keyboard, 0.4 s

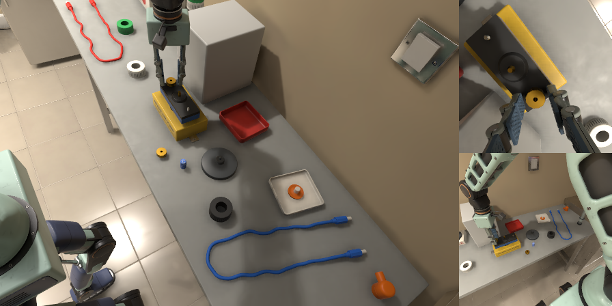R -87 560 621, 1 100 0, -99 0 -16, 36. Base. Camera 675, 11 82 56, 99 -14 0

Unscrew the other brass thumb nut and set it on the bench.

> f1 x18
